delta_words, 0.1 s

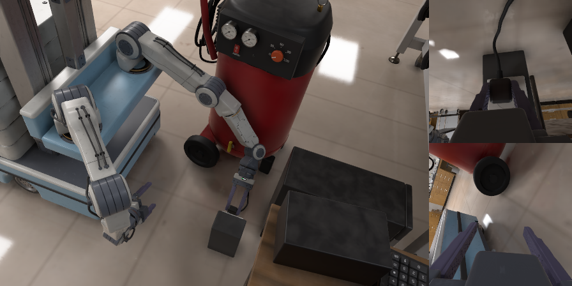R -118 1168 716, 33 43 84, 20 84 -50, 80. L 200 1208 698, -29 63 -72, 93 0 -38, 35. Camera 1317, 8 76 65, 99 -11 0

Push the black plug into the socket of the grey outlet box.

L right 6 up 3 near 5 tipnear 3 ccw 2 tipleft 2 close 10
